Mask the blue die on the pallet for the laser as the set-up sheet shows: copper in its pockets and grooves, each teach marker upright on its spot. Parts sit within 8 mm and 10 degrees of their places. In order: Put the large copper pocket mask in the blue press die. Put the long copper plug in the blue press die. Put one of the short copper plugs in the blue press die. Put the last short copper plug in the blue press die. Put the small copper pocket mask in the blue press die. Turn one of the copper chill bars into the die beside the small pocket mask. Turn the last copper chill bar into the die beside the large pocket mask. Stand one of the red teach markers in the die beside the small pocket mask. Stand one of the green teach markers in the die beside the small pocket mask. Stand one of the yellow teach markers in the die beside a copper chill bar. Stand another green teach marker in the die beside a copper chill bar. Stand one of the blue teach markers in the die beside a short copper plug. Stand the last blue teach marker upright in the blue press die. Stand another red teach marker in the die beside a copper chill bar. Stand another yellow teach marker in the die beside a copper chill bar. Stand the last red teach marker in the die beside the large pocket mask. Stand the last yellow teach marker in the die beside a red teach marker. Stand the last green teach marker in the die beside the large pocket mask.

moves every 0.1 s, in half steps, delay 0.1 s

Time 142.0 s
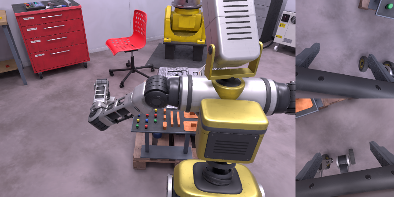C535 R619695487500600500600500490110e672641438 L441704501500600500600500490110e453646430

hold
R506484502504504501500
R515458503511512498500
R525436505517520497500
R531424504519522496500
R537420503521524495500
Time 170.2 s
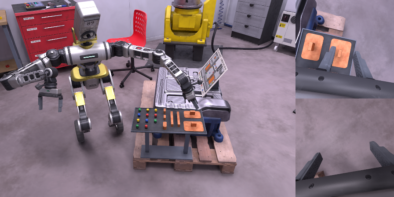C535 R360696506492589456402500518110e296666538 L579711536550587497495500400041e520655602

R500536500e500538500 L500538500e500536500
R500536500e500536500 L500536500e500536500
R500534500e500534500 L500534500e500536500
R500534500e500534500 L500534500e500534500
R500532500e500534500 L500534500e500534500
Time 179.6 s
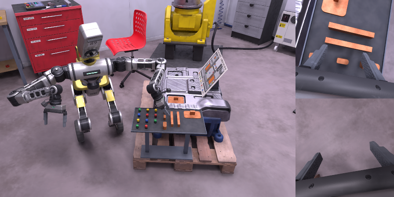C535 R360724506492589456402500518110e296695538 L537738557552585497494500400077e525683626

L473496411498500499500
L479498435
L490500472
hold
hold
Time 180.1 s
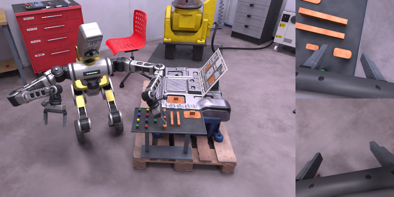C535 R360723506492589456402500518110e296695538 L530737535553585497495500400077e521684606

hold
hold
L500520500
L500538500
L500544500
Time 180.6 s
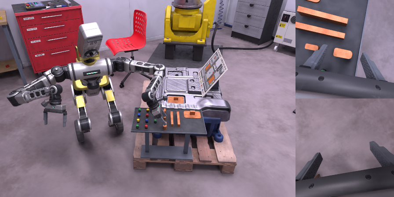C535 R360723506492589456402500518110e296695538 L530740536553585497495500400077e521684606

L500540500
L498534499
L500526500
L500514500
hold
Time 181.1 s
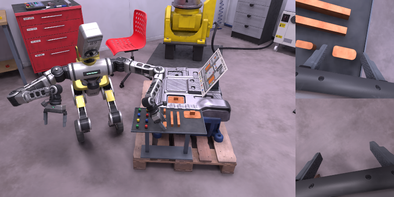C535 R360723506492589456402500518110e296695538 L530749536553585497495500400077e521688605

hold
L500500500500500500460
L500500500500500500460
L500500500500500500460
L500500500500500500490
L500496500500500500490
L500480500500500500490e502484501
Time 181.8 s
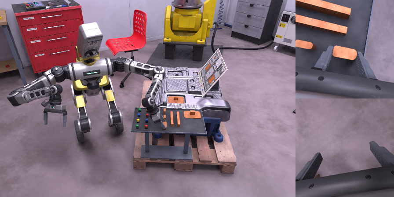C535 R360723506492589456402500518110e296695538 L530749535553585497495500400052e521688605

L500458500
L500442500
L500440500
L500458500
hold
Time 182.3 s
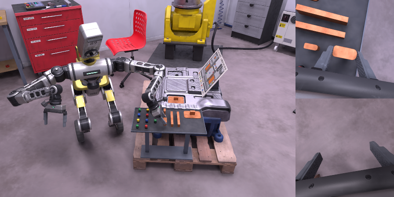C535 R360723506492589456402500518110e296695538 L530739536553585497495500400052e521684606

hold
hold
B500500496
B500500485
B500500469
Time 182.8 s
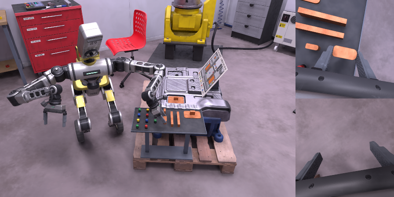C535 R360723506492589456402500518110e295695538 L529737535553585497494500400052e521683606

R497500501 L498498496 B500500455
B500500443
B500500436
B500500432
L498498499 B500500433
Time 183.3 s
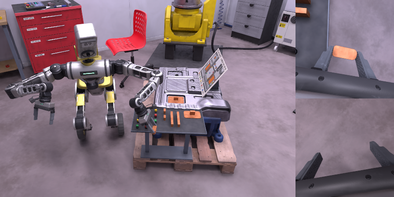C535 R339723514484589458407500536110e282695558 L511737512551585487476500403052e516683582

B500500438
B500500446
L501498503 B500500458
B500500473
L503498502 B500500488
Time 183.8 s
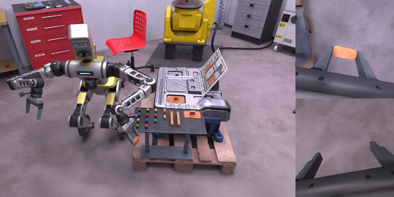C535 R315723530475589463417500556110e270695584 L482737488547585476455500411052e504683556

R501500498 B496500498
L502498501 B488500501
B477500501
B468500500
B460500500
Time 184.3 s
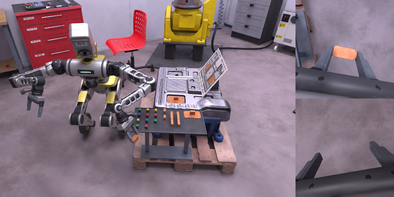C535 R315724537474589463418500557110e270695591 L482737494547585475454500411052e504683560

B453500500
B447500500
B441500500
B437500500
B434500500
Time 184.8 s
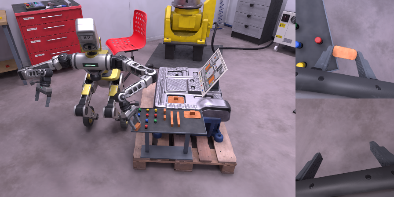C535 R318723566474589463418500557110e272695618 L485737523547585475454500411052e506683587

B433500500
B434500500
B435500500
B437500500
B441500501
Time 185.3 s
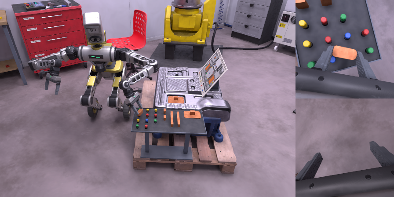C535 R320723599474589463418500557110e275695655 L487737556547585475454500411052e509683624

B447500501
B454500500
B461500500
B469500500
B477500500
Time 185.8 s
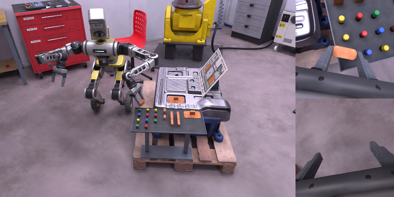C535 R323723629474589463418500557110e278695683 L490737586547585475454500411052e511683652

B487500500
hold
hold
hold
hold
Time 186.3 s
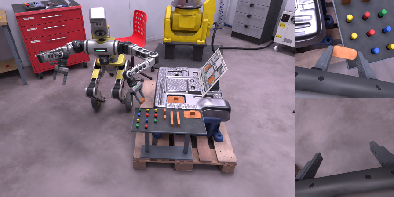C535 R323723633474589463418500557110e278695690 L490737591547585475454500411052e512683658

L521498526500498500500
L546498553500496500500
L562498569500494500500
L566498577500494500500
L570500582500494500500
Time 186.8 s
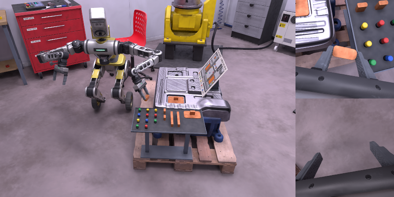C535 R323723633474589463418500557110e278695690 L501737603547585477457499410052e519683668

L571500580501494498500
L569498579501494498500
L568498581500494500500
L568498581500492500500
L568500581500492500500
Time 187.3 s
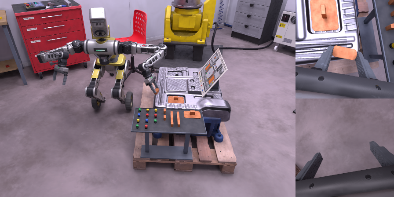C535 R323723634474589463418500557110e278695690 L520737625548585479462499408052e530683695

L568500581501494498500e504496604
L570498582501494498500e496500604
L568498581500494500500e486498602
L568498581500494500500e478494599
L568500581501494498500e473494593
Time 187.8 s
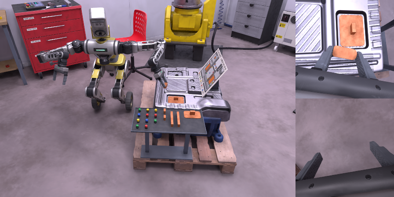C535 R323723634474589463418500557110e278695690 L539737648550585482467499406052e530681724

L567498582501492498500e468494585
L567498582500492500500e463494582
L568498581500494500500e462494569
L568498581501494498500e463494562
L567498582500494500500e463494554
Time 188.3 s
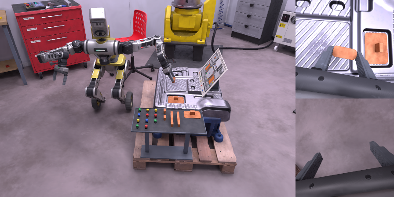C535 R323724634474589463418500557110e278695690 L558738671551585486473500404052e521680747

L567498582500494500500e464494548
L567498582501494498500e467496541
L567500582501494498500e472496530
Re501504498 L567498582500492500500e476500525
L567494582500492500500
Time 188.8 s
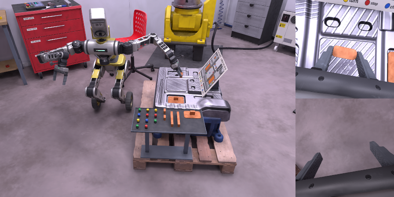C535 R324724634474589463418500557110e278696689 L577738694551585489479500402052e511678759

L566498584501494498500
L564500583501494498500
L564498583500494500500
L567498582500494500500
L567498582499494497500
